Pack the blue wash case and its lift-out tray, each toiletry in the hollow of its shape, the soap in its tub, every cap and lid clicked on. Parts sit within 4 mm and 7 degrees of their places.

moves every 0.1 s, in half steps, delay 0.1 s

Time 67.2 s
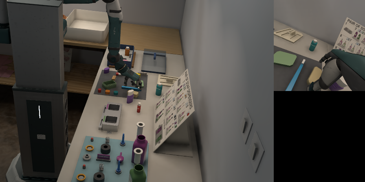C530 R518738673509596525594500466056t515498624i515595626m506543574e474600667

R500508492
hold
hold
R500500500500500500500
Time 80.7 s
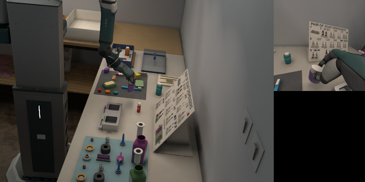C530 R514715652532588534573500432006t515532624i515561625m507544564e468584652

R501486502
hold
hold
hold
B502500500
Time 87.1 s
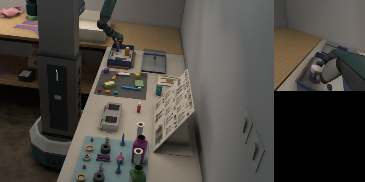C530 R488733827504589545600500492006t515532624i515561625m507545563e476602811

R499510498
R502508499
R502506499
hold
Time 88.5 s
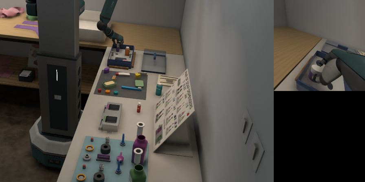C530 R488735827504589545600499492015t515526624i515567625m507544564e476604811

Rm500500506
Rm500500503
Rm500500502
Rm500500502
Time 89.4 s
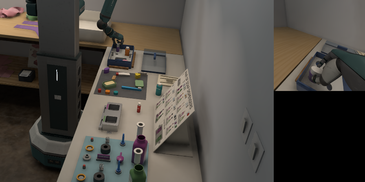C530 R488732827504589545600499492016t515525624i515569625m507543573e476602811

R500446500
R498470501
R501488502
hold
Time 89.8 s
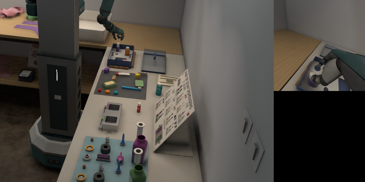C530 R488723827504589545600499492016t515525624i515569625m507543574e473592810

hold
hold
B497500500
B487500500
B473500500
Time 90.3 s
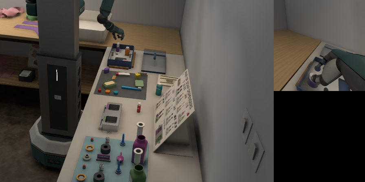C530 R488723827504589545600499492016t515525624i515569625m507543574e473591810

R498498494 B459500500
B449500500
B442500500
B439500500
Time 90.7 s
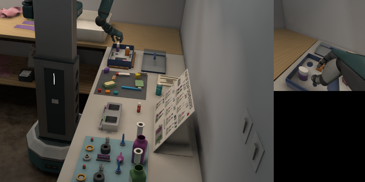C530 R486723810504589545600500492016t515525624i515569625m507543574e471591794

B440500500
B444500500
B452500500
B463500500
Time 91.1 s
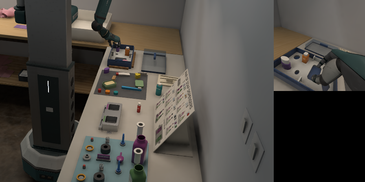C530 R483723785504589545600499492016t515525624i515569625m507543574e468591769

B477500500
B491500499
B499500490
B501500475
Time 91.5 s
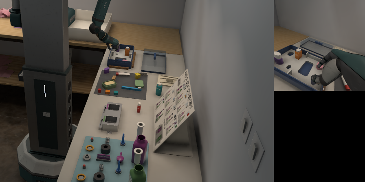C530 R481723774504589545600499492016t515525624i515569625m507543574e466591758

R501500497 B500500459
B500500445
B500500435
R500500500500500500500 B500500430
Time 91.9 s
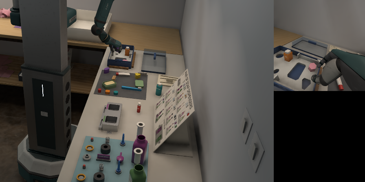C530 R488723764509589544598499481016t515525624i515569625m507543574e471591749

B500500430
B500500433
B500500440
B500500452
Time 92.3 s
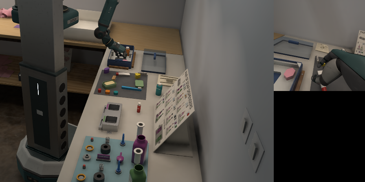C530 R497723743518589541592499461016t515525624i515569625m507543574e478591732

R501500502 B500500468
B500500484
hold
hold
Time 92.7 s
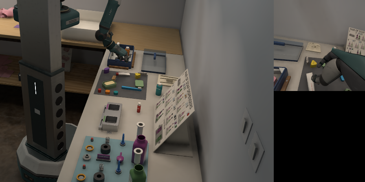C530 R501723732522589539587499452016t515525624i515569625m507543574e480591723

R506500500496496501500t500498500i500503500 B500500500
R517498501490490501500t500490500i500510500
R536498501478476505500
R553498502466464506500
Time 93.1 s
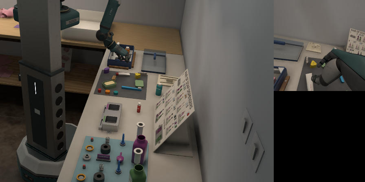C530 R502723732521591537589498455021t515522624i515572626m507543574e480590723

R563498501461454508500
R568502502458452507500
R566522503458450507500
R561544502461452508500
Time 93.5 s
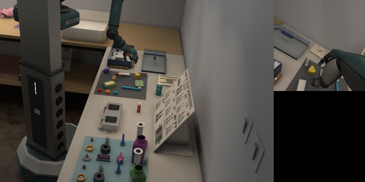C530 R514723731508599515599494485031t515515624i515579626m507543574e478585724

R551560503468460506500
R539562503476470503500
R521548502486482502500
R508530500
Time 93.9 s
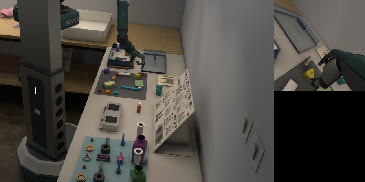C530 R525735731502600492599499516031t515515624i515579626m507543574e481595725

R502514499
R500504500500500500500
hold
hold
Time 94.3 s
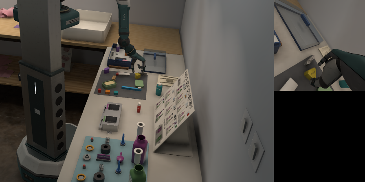C530 R527739731502599490598500520031t515515624i515579626m507543574e482599726

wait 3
R500510500499500498500
R500520500t500506500i500495500
R500528500
R500530500i500495500
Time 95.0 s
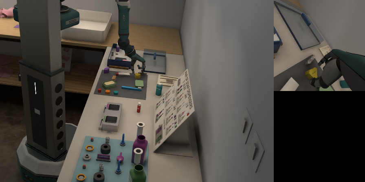C530 R527741731502599490598500520030t515516624i515578626m507543574e483602726

R500520500t500504500i500495500
Rt500504500i500495500
Ri500495500
Rt500504500i500494500
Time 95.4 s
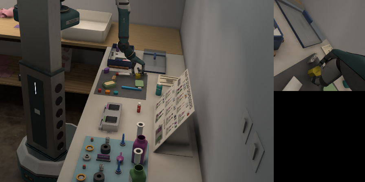C530 R527745731502599490598500520021t515522624i515571626m507543574e483606726

Rt500502499i500497499
Rt500506499i500494498m500500498
Rt501509498i501491497m500500497
Ri501492498m500500497
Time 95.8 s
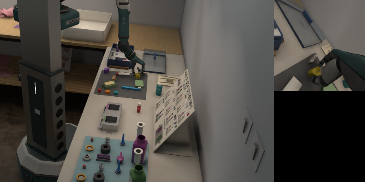C530 R527745731502599490598500520019t515523624i515569625m507544573e483606726

Rm500500497
Ri501492499m500500497
R500500500500498500500m500500497
R498502501496494499500m500500497
R498502501489484497500
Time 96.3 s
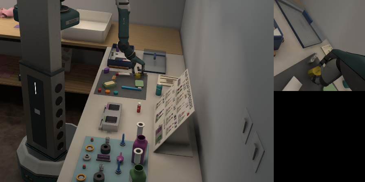C530 R527745731503599490598500520018t515523624i515569625m507544568e483606726

R497502503477468493500m500500497
R495502506467456487500
R494504506463450482500
R493504504462452478500t499508499i501491498m500501498
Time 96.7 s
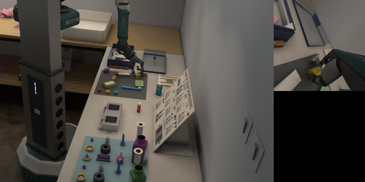C530 R526745731512596476591499541018t516523624i515569626m507544565e483607727

R493504504469462480500
R495504504478474484500
R498502501494494495500
R501498497510510505500
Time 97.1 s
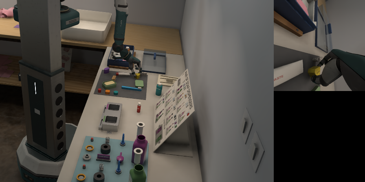C530 R526746731534586461576500565018t515523624i515569625m507545563e484610730

R505496496521526514500
R507490496527534519500
R506470498519526515500t501509498
R502452499511512507500
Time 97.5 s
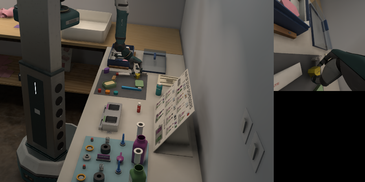C530 R526745731520593469585499552019t514523624i515568625m507545563e483607728

R500448500
R500456500
R500474500
R500490500
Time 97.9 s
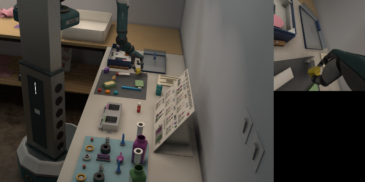C530 R526735731516595472588499547018t514523624i515569625m507545563e482597728

hold
hold
R500504500
R500512500
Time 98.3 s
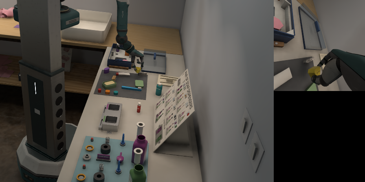C530 R526734731516595472588499548018t514523624i515569625m507545563e481596728

R500526500
R502538499501500502500
R502542499
R500540500
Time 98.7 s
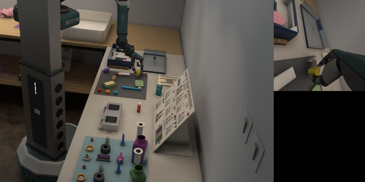C530 R526740731515595472588500547018t514523624i515569625m507545563e482601728

R500528500
R500514500502502499500
R500504500504506501500
R499502498509512503500
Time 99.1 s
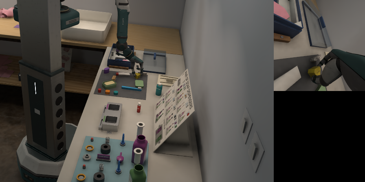C530 R526745731515595472589500546018t515523624i515569625m507545563e483607728

R501500497515520508500
R503500497517524507500
R501500497508510504500
R498498501495494497500
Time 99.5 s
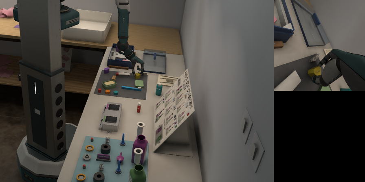C530 R527745731507598480594500534018t514523624i515569625m507545563e483606727

R497492503486480494500
R497480503483476493500
R501460502488484495500
R500446500
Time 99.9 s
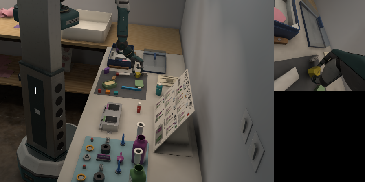C530 R526742731514595472589500546018t514523624i515569625m507545563e483605728

R500454500
R500472500500500500500
R500488500
Rt502509498
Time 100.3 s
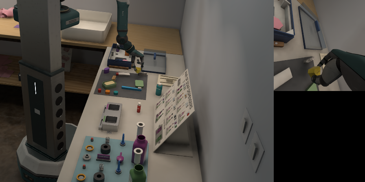C530 R526734731515595472588500547018t514523624i515569625m507545563e481596728

hold
hold
R492484509500498500500t501512498i502489497
R480468523500494500500i502488497
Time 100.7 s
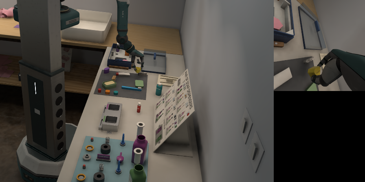C530 R526734731515595472588500547018t516523624i515569625m507545563e481596728

R453454550499486498500t501514497i502487497
R429450574499480498500
R415464591500474500500
R411486597500470500500
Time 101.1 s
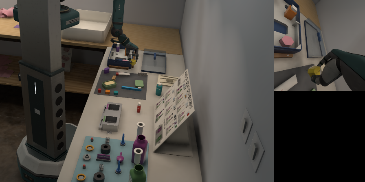C530 R515724743519594473582499557018t516524624i516568625m507545563e477587734

R409498599500468500500
R407502600500466500500
R410508595500468500500
R422520585500470500500
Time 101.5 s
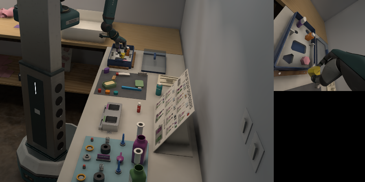C530 R496723763525594478567500575018t516524624i516569625m507545563e471584751

R442542564500478500500
R464562540500486500500
R481566520
R492558509
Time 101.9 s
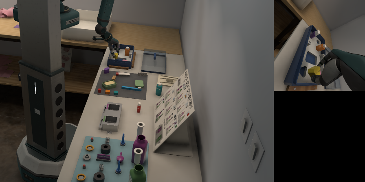C530 R486733774528594481555500583018t516524624i516569625m507545563e468593764

R497536505502500499500
R499516503
R498506501
hold
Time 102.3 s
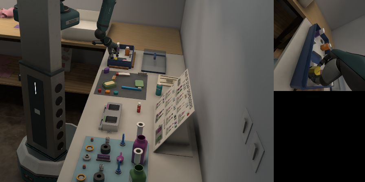C530 R486740775528594482555499583018t516524624i516569625m507545563e470602766

hold
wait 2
R500500500500498500500
R500504500497496499500
R500506500499496496500
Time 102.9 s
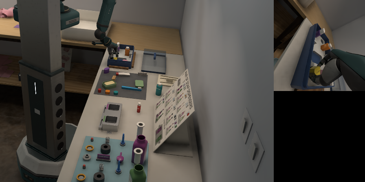C530 R485740775529594482554499584018t516524624i516569625m507545563e470602766

R500508500499498498500
R500508500
R498510501
R498510501
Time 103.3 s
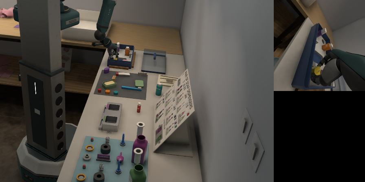C530 R485742775530594482553499585018t516524624i516569625m507545563e470604766

R500510500
R500508500
R500508500
R498508501
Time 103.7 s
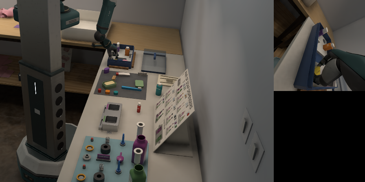C530 R485744775530594482553499585018t516524624i516569625m507545563e470606766

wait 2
R500502500
hold
R500500500
R500496500
R500488500
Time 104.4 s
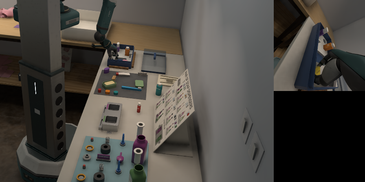C530 R485744775530594482553499585018t515524624i516569625m507545563e470607766

R500480500
R500478500
R501484502
R500490500
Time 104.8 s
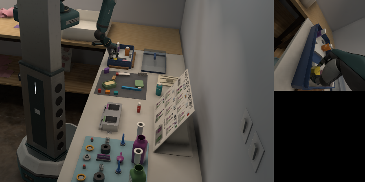C530 R485741775530594482553499585018t515524624i516569625m507545563e470603766

hold
hold
hold
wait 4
R501502502495500506500
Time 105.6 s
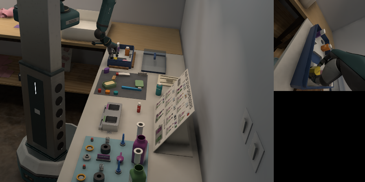C530 R485740775530594482553499585018t515524624i516569625m507545563e469602766

R501506504492502515500
R501508504488502523500
R501508504485504528500
R504506505488504523500
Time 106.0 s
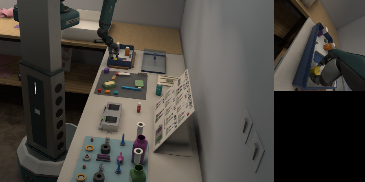C530 R485741775519595475553511584018t515524624i516569625m507545563e469600766

R501504502493502513500
R498502501497500505500
hold
R501500502
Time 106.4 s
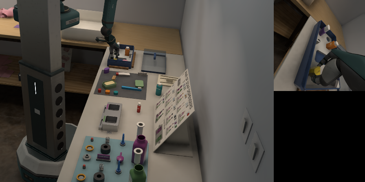C530 R485742776510595471553520582018t515524624i515568625m507545563e468597766

hold
hold
R506484505496496501500
R511468509490488503500
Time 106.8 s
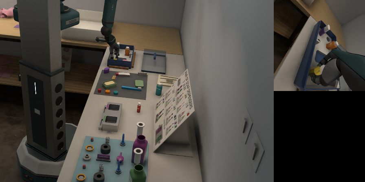C530 R485742776510595471553520582018t515524624i515569625m507545563e468597766

R523448520481472506500
R536438529474458510500
R544452533469450514500
R544476533469446516500
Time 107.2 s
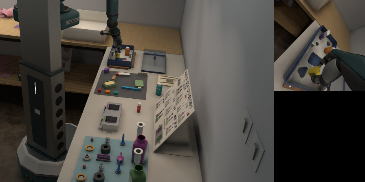C530 R491731780514590459531535588018t515524624i516569625m507545563e465587765

R539492530470444518500
R531500526472444519500
R523502520475444520500
R517500514477444522500
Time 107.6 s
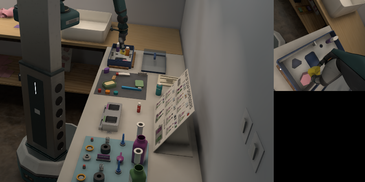C530 R499729785522582448489555583018t515524624i516569625m507545563e464588767

R509500508480444525500
R500500500483444526500
R490500495485442528500
R482500489486442529500
